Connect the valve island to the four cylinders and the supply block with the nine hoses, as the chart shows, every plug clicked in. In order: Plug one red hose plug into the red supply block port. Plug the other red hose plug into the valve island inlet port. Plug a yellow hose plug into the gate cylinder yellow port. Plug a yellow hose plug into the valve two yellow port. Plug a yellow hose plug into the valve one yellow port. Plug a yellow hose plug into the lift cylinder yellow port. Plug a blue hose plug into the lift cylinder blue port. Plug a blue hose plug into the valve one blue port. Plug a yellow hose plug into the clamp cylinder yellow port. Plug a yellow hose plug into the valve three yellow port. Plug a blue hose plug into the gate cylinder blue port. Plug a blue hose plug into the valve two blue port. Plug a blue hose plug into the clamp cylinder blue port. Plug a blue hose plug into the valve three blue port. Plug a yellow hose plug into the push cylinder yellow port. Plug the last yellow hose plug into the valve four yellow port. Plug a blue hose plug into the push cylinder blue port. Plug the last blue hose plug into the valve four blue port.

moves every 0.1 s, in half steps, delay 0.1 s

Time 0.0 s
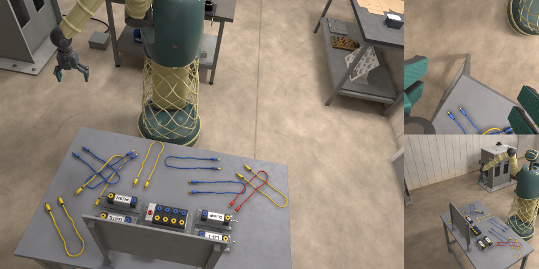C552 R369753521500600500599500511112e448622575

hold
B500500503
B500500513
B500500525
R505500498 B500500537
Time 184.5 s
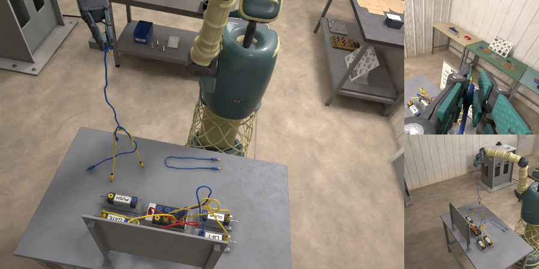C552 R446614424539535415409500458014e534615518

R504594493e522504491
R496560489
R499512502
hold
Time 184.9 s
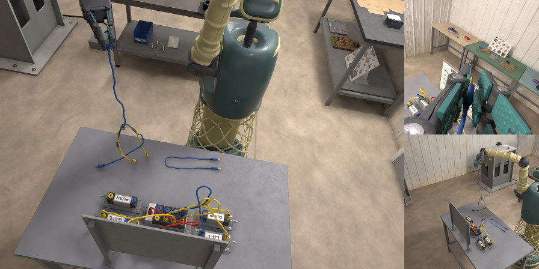C552 R446622424539534414409500459014e536615517

hold
hold
hold
hold
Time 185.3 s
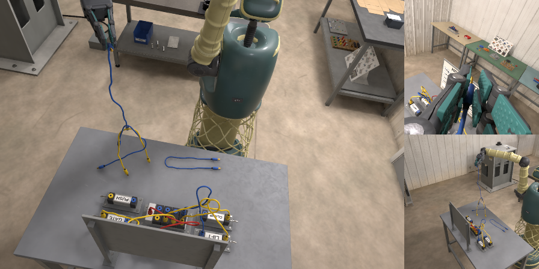C552 R447621425538535415409500459014e536615517

R502496505
R502496505
hold
hold
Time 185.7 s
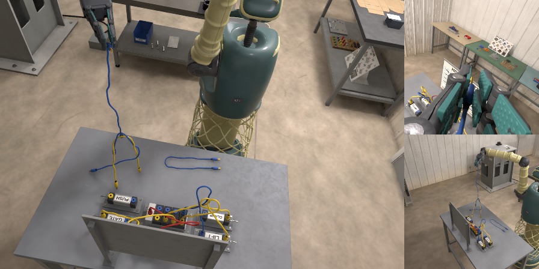C552 R447621425539535415409500459014e536615517

hold
hold
hold
hold
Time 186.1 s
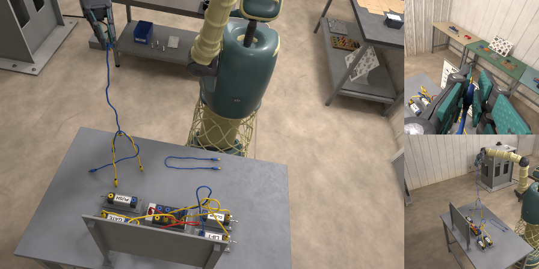C552 R446621426539535415409500459014e536615517

hold
hold
hold
hold
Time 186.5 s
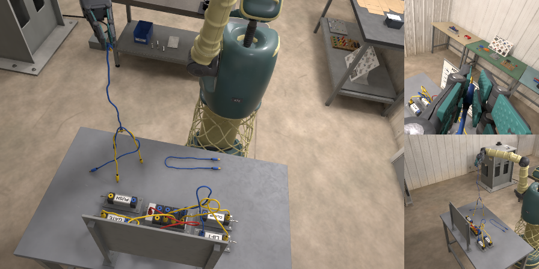C552 R446621426539535415409500459014e536615517

hold
hold
hold
hold
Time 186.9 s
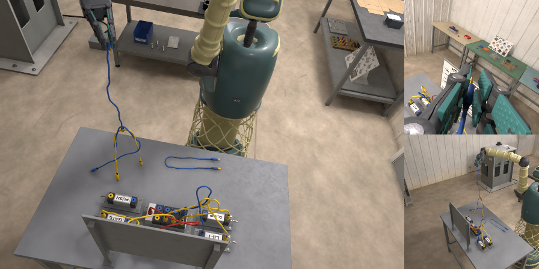C552 R446621426539535415409500459014e536615517

hold
hold
hold
hold
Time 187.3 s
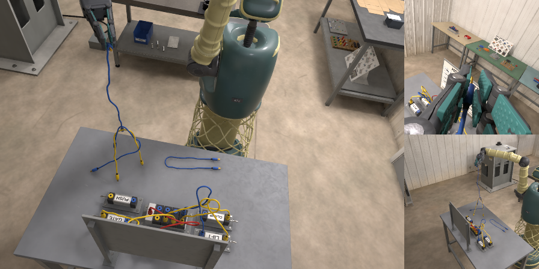C552 R446621426539535415409500459014e536615517

hold
hold
hold
hold
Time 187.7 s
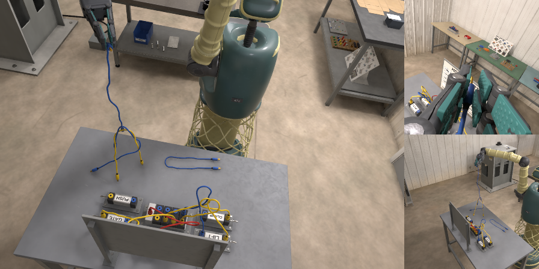C552 R446621426539535415409500459014e536615517

hold
hold
hold
hold
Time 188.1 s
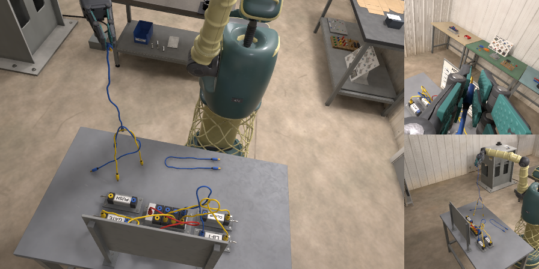C552 R446621426539535415409500459014e536615517

hold
hold
hold
R500408496e479496507
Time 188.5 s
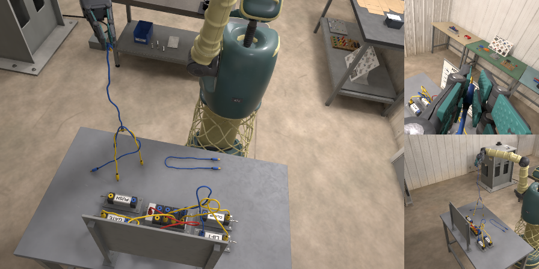C552 R446621426539535415409500459014e536615517

R499338493e456494511
R501452498e488498501
R502626496e531508487
R503662490e534510481
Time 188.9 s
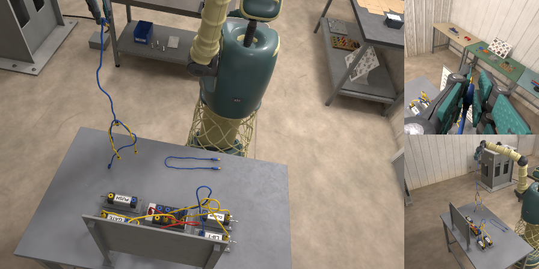C552 R446609425538535415409499459014e534615517

R500508491e500502496
R498354499e463492511
R501320507e449492512
R503468499e493500501
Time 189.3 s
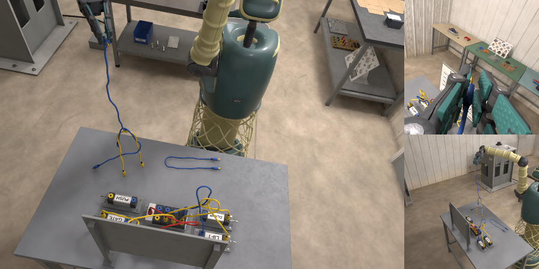C552 R446604423539536415409500458014e529614518

R499634488e537508485
R502660483e539508481
R501508494e500500496
R500360504e462494508
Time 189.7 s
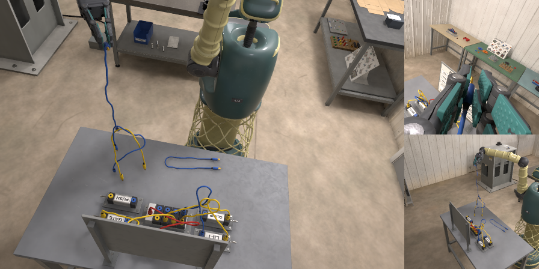C552 R446621421539533414409500459014e534615516

R501312507e443494511
R502434496e479498503
R500590487e529504492
R503616486e534506490
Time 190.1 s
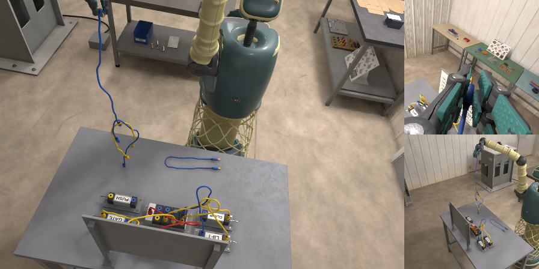C552 R446600422538535415409499459014e530615517

R503550499e514502494
hold
hold
hold
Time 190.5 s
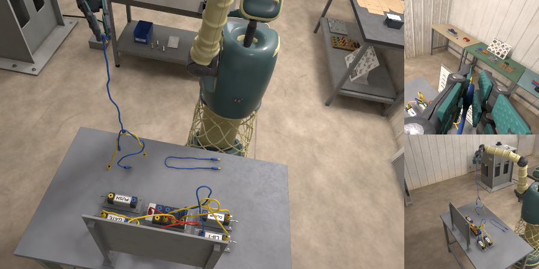C552 R446611421538535414409499459014e532615516

hold
R503498499
hold
hold
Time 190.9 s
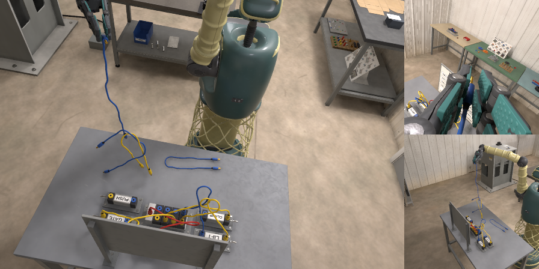C552 R446611421539535415409500459014e532615516

hold
R501500498
hold
R502498501
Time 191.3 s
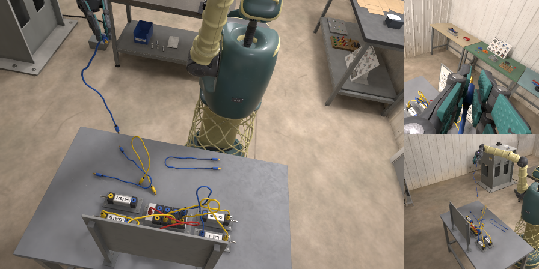C552 R446611420539535415409500459014e532615516

hold
hold
hold
hold
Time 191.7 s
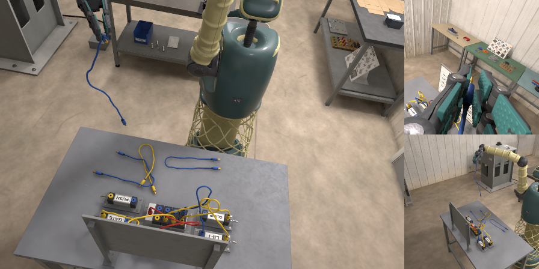C552 R446611420539535415409500459014e532615516

hold
hold
hold
hold
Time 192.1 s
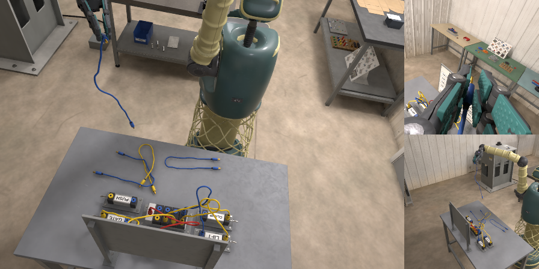C552 R446611420539535415409500459014e532615516

hold
hold
hold
hold
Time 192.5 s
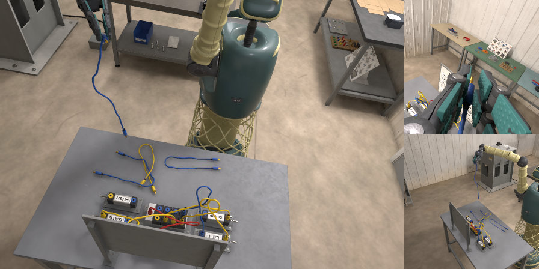C552 R446611420539535415409500459014e532615516

hold
hold
hold
hold
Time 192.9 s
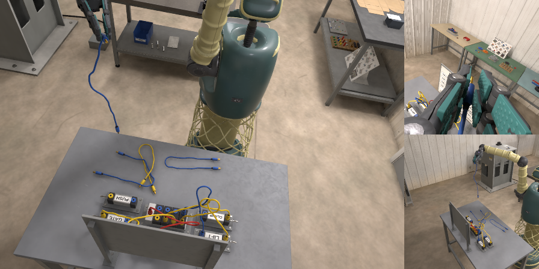C552 R446611420539535415409500459014e532615516

hold
hold
hold
hold
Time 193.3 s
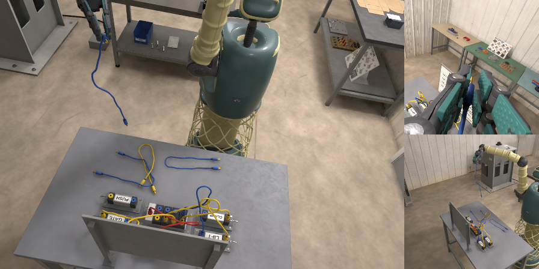C552 R446611420539535415409500459014e532615516

hold
hold
hold
hold
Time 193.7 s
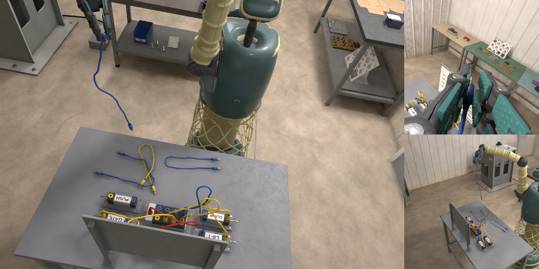C552 R446611420539535415409500459014e532615516

hold
hold
hold
hold
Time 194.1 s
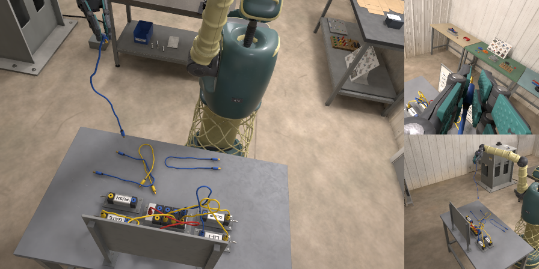C552 R446611420539535415409500459014e532615516

hold
hold
hold
hold
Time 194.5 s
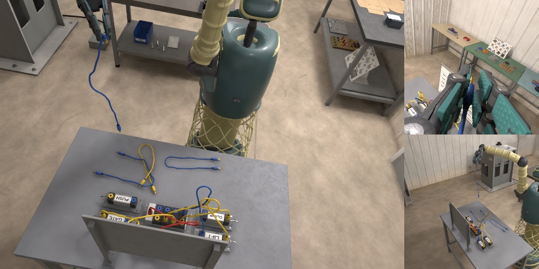C552 R446611420539535415409500459014e532615516

hold
hold
hold
hold
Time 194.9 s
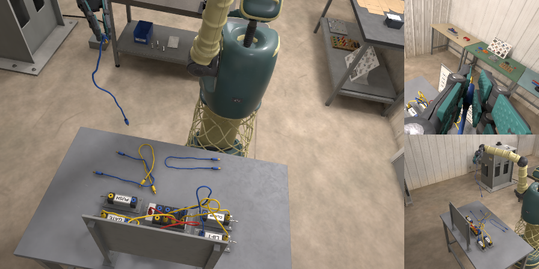C552 R446611420539535415409500459014e532615516

hold
hold
hold
hold
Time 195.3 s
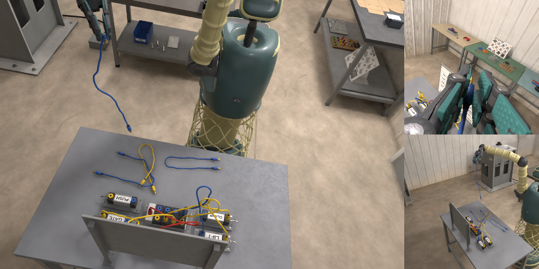C552 R446611420539535415409500459014e532615516

hold
hold
hold
hold
